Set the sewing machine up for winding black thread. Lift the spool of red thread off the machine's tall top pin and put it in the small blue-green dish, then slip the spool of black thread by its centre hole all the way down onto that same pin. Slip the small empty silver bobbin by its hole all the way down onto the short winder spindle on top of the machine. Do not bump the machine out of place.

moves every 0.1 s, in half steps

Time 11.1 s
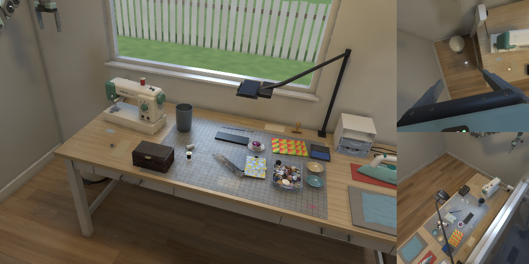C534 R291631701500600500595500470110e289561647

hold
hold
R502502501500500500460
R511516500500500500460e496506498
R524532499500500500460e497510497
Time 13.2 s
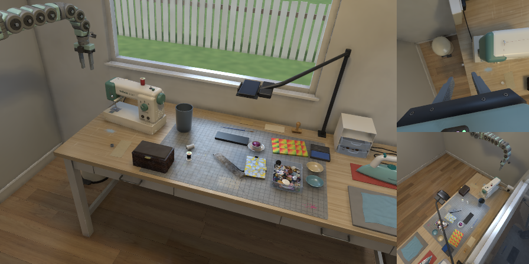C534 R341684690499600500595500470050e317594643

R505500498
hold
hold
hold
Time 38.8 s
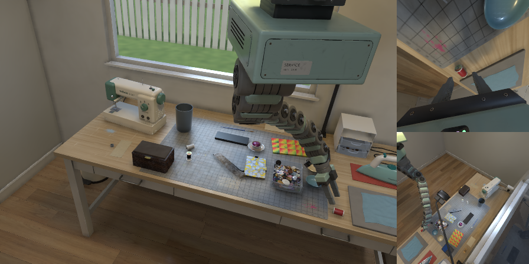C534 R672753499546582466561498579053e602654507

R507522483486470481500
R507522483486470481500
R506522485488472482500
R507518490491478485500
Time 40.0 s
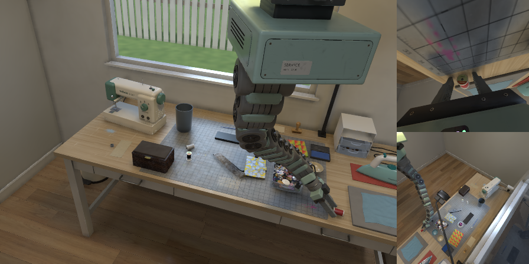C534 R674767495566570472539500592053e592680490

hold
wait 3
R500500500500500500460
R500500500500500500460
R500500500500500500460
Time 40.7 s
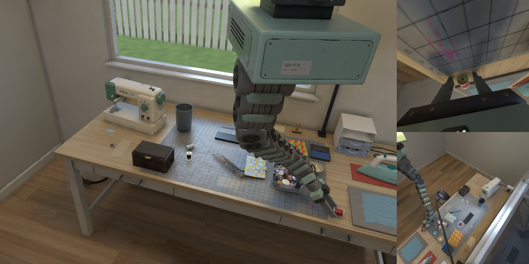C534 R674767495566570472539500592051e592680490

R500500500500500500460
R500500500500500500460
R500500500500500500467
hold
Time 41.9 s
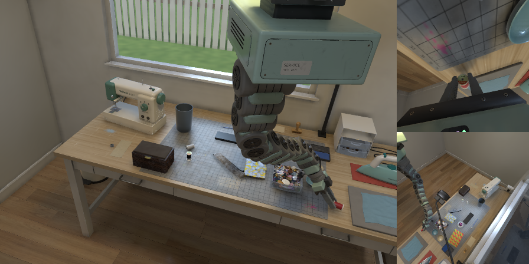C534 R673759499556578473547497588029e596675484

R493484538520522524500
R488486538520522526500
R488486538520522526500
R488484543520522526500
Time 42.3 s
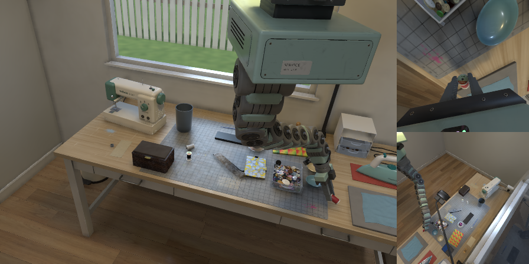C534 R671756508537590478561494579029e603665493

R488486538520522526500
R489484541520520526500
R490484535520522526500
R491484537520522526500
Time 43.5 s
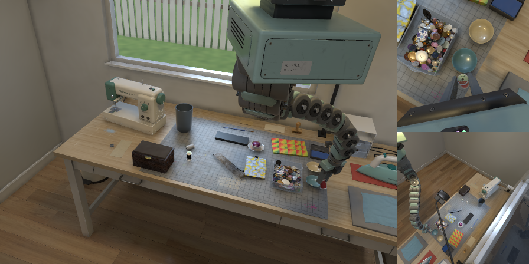C534 R665750530495597525592495540029e630642496

R494498534530522511500
R496500531530522511500
R495500526530520511500
R494502526530520511500
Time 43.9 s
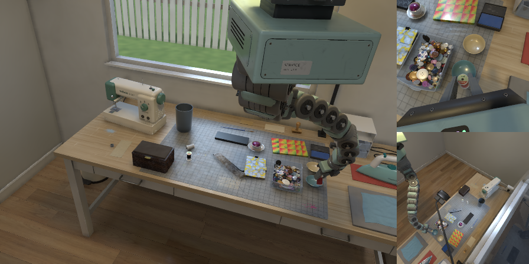C534 R665750535494590543597494525029e634643490

R497500527530522511500
R498498525530522511500
R501496524531520509500
R500496520526516506500
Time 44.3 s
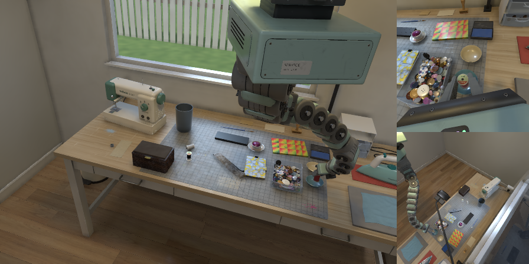C534 R664750541496577564600498508029e633650484

R502498512517512505500
R501500509511508505500
R502500505
hold
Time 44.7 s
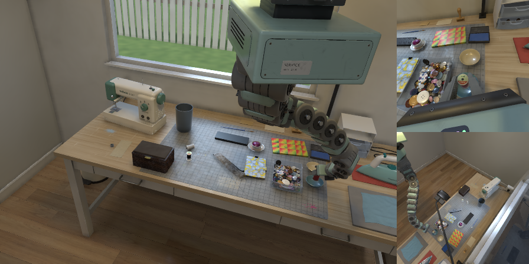C534 R664750543498572569600500503029e632654481

R499498502
hold
hold
hold
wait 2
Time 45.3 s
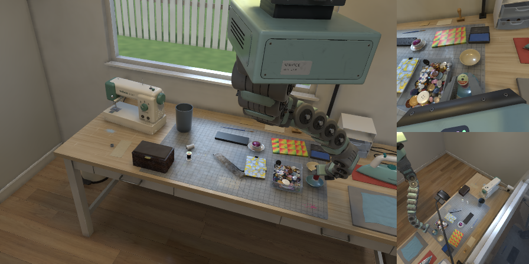C534 R664750543498572569600500503029e632654481

R500516500
R500532500
R500538496e497544477
R501532498
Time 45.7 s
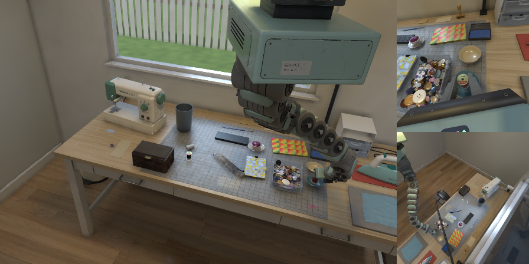C534 R664756543497572569600501503029e631661478

R501526498
R500520500501502498517
hold
hold
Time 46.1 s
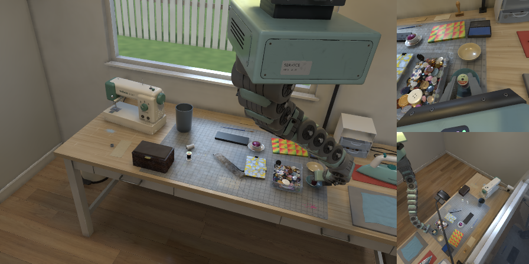C534 R664759543498572569600500502032e630666475

R500502500
hold
hold
R503496499
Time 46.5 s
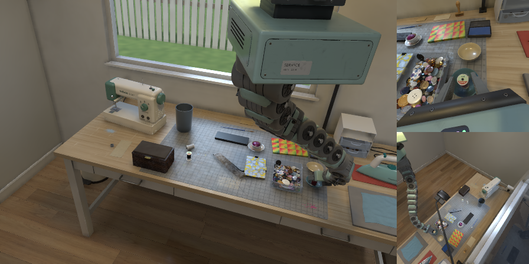C534 R664759543499572570600500502046e630666475

R501480498e512462523
R501462498498500499500
R497458501485500500500
R493468497471498501500
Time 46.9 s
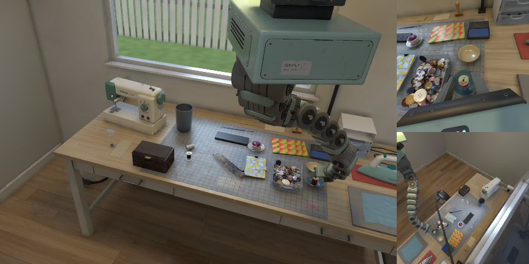C534 R664754542499575567600500502046e633655482

R491476496465498500500
R489486489461500499500
R489490489459500500500
R493490491457498499500
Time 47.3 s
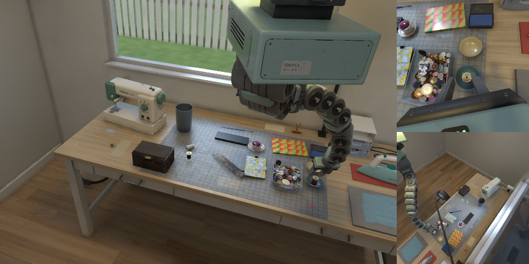C534 R662750540498591542600501502046e636637494

R500492489458498497500
R498498490460498498500
R498500488460500496500
R498498488462500497504e454530543
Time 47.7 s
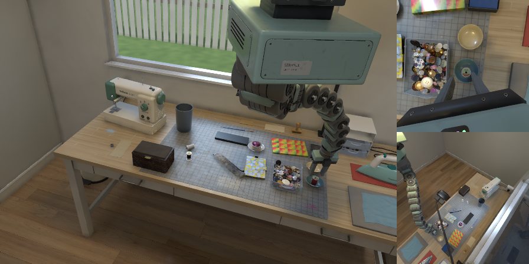C534 R661749539499598518600500504046e632634506

R499500487468502498500e461546527
R501498487475502498500e470546509
R490502476e474524504
R488498467496500500500e473496502
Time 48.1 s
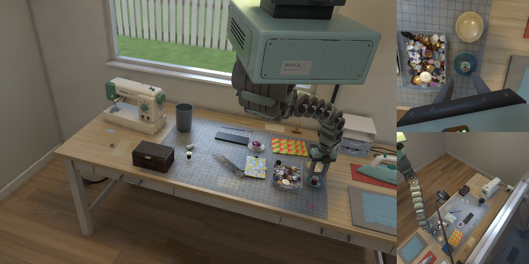C534 R661749536500600501600500503050e625641509

R479500457e471482497
R480496444e473474491
R476494429e481460483
R469496413498500499500
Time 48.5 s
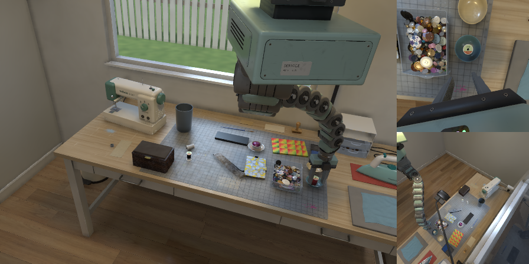C534 R656748521500600501600500503050e621635507

R466494412
R466496416
R475498435
R487500460e508482475
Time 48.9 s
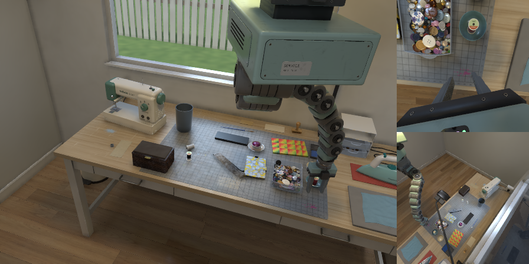C534 R649747506500600501600500503050e620626499

R497500481
hold
hold
hold
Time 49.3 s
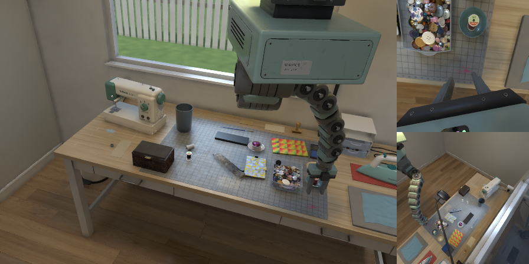C534 R649747504500600500600500503050e622625498

hold
hold
B500501500
B500505500
B500513499
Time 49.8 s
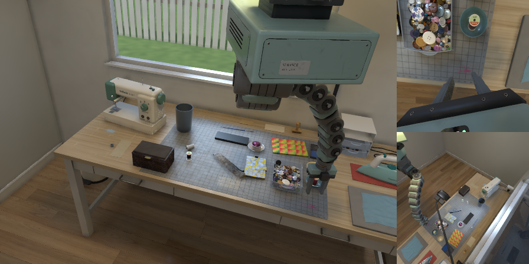C534 R647747504500600500600500503050e621625498

B500522498
B499532497
B499540496
B499547496
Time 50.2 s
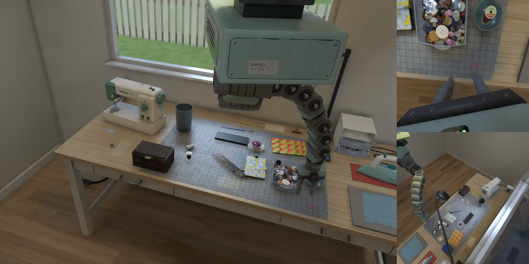C534 R636747502500600500600500502050e609625496

B499553496
B499559495
B499563495
B499566494
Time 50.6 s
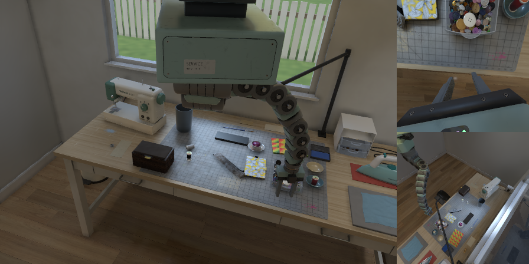C534 R608747498500600500600500500050e585625492

B499568494
B499569494
B498568495
B498565495
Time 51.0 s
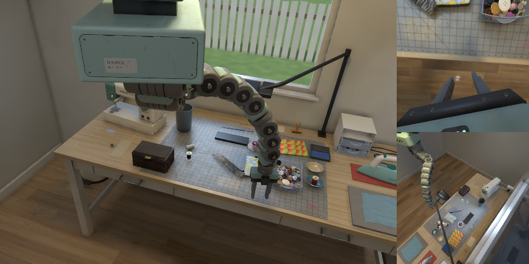C534 R580747493500600500600500499050e556625489

B499562495
B499558495
B499553495
B499546496
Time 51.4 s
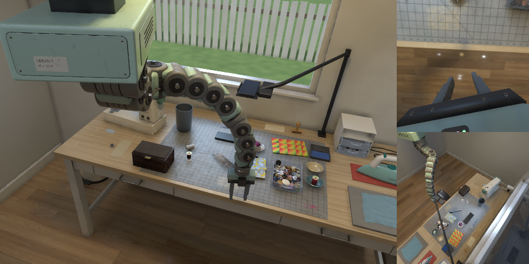C534 R557748490500600500600500497050e532625486

B499539497
B500531497
B500522498
B500512499
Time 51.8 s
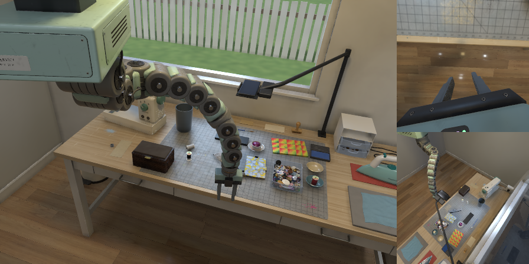C534 R545747489500600500600500496050e518625485

B501504501
B508500505
B519500511
B532500518
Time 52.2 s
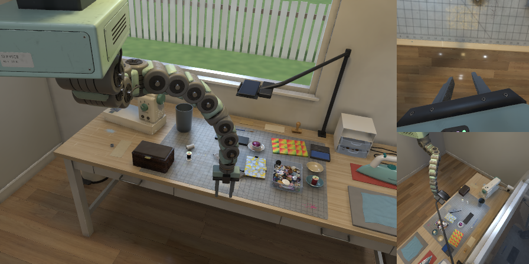C534 R542748497500600500600500499050e516625489

B543501524
B551502529
B557502533
B562502535
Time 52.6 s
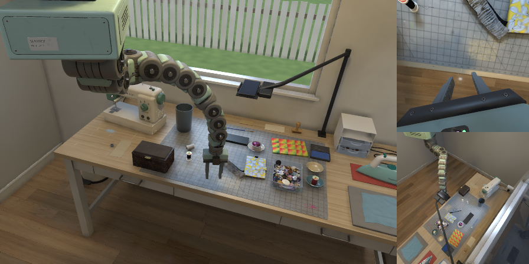C534 R533747524500600500600500506050e506625517

B564502536
B563502536
B560502535
B555501532
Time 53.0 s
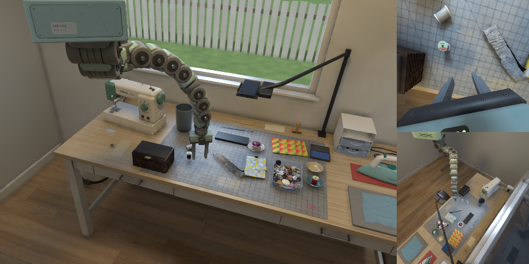C534 R516747561500600500598500517050e490625551

B547501527
B537501521
B526501515
B514500509
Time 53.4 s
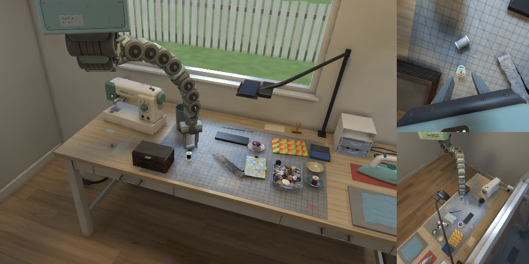C534 R503747584500600500597500524050e478625571

hold
hold
hold
hold
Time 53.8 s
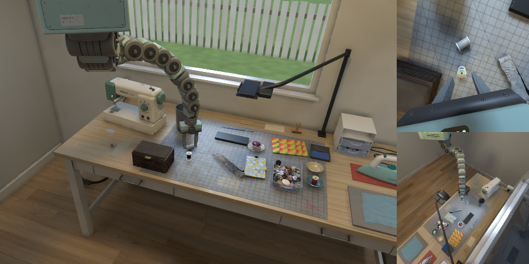C534 R503747584500600500597500525050e478625572

hold
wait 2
R498516499
R497532501
R498544499
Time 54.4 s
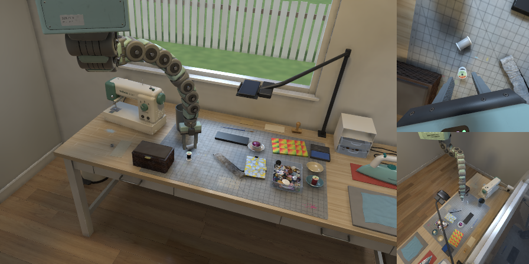C534 R502751584500600500597500525050e478628573

R498550499e498546506
R498552499e486558503
R498548499e487556499
R502538501
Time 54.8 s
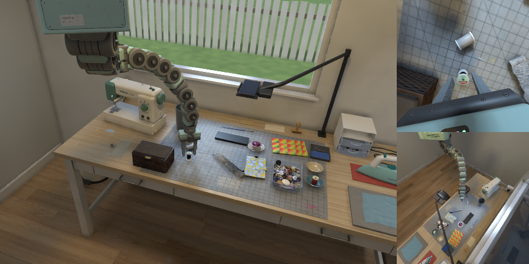C534 R502762584500600499597500525050e476640573

R501528503
R498518499
hold
hold
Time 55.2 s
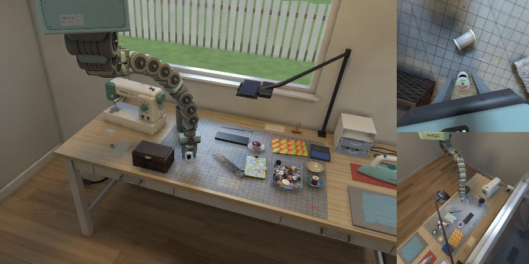C534 R502766584500600500597500525050e476644573

hold
hold
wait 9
R500500500500500500493
hold
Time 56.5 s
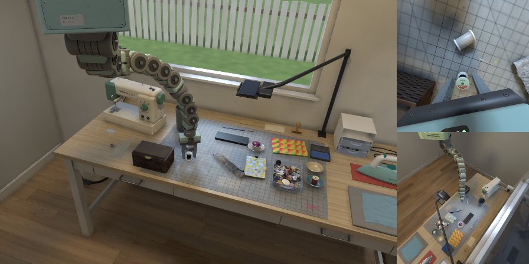C534 R502766584500600500597500525050e476644573

hold
hold
R500500500500500500493
hold
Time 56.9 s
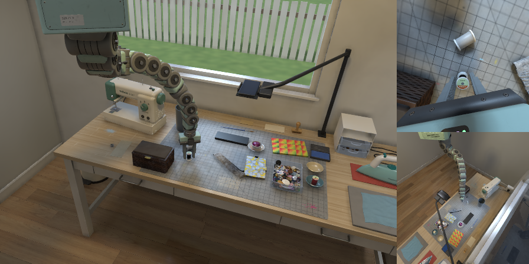C534 R502766584500600500597500525037e476644573

R500500500500500500493
hold
R500500500500500500493
hold
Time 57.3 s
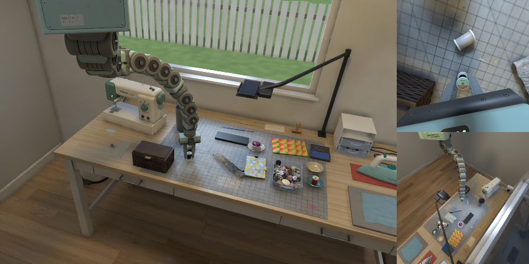C534 R502766584500600500597500525030e476644573

R500498500
R502484501
R502464501
R499444502
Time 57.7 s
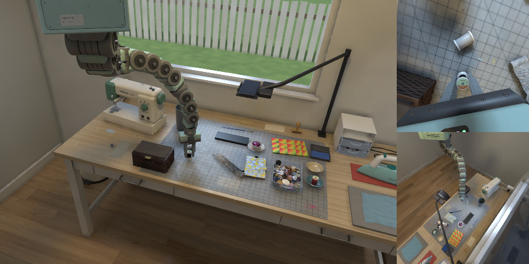C534 R502762584500600500597500525030e477640573

R501434498
R502442501
R501460498
R501480498
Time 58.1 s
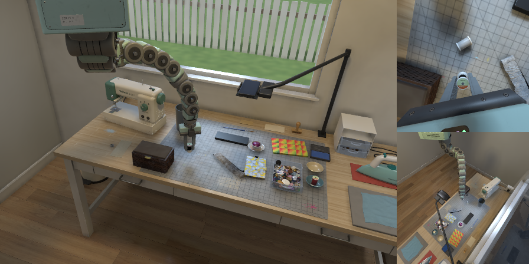C534 R502750584500600500597500525030e476628572

hold
hold
R500500500
hold
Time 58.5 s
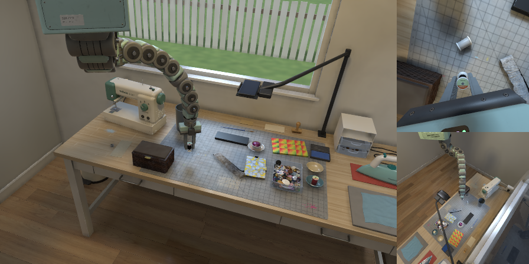C534 R502749584500600500597500525030e476628572

hold
R496494509
R488482523e496484514
R480466543e493466523
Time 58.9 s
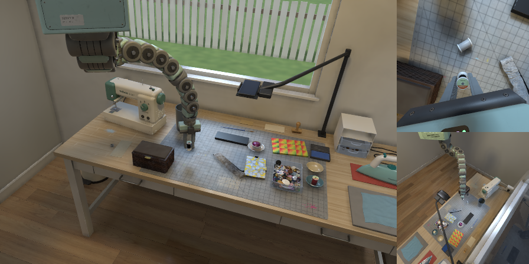C534 R501748586500600500597500525030e475626573

R473454560e485456531
R463444571e469456537
R459440576e467450538
R457438575e466454540
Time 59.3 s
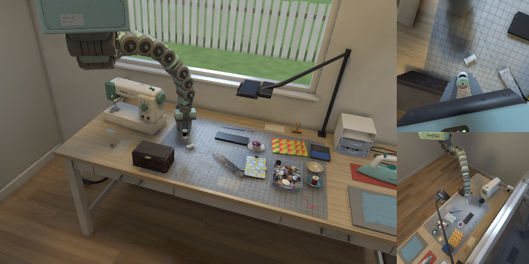C534 R494737600500600500597500525030e470617580

R457436575
R454436572
R456436573
R452434573
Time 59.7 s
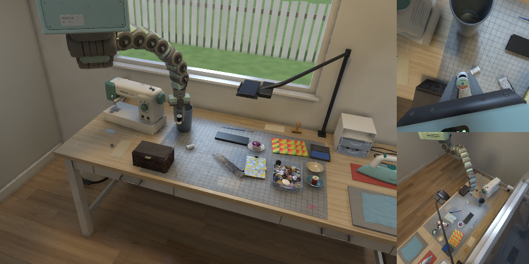C534 R485723616500600500597500525030e460608588

R450436572
R452434569e448470530
R454434568e449474528
R449434565e451474529
